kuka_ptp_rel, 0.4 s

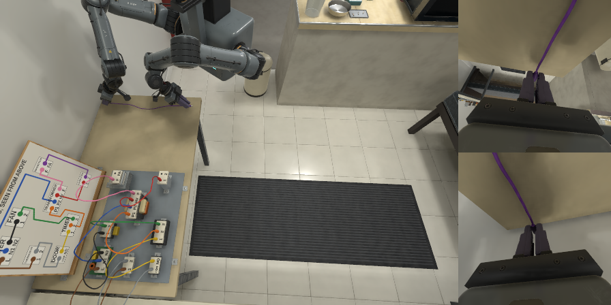R joints 127 29 -137 110 -76 -7 -142, 532 -323 51, 34 -47 -82, 82 57 1, 10. L joints 128 -12 -119 107 -67 56 -38, 277 24 51, -34 45 -82, -80 -60 0, 10. Torso joints 287. Base. Camera 703 669 986, -33 -28 -90, -63 77 -1

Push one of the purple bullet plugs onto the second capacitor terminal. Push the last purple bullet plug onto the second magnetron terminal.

R: PTP_REL {A1 2.11, A2 1.66, A3 4.88, A4 -2.86, A5 -0.50, A6 5.51, A7 8.22}
R: GRIP(0.3)
L: PTP_REL {A1 5.50, A2 13.04, A3 0.64, A4 7.35, A5 -0.42, A6 -7.84, A7 3.75}
L: GRIP(0.1)
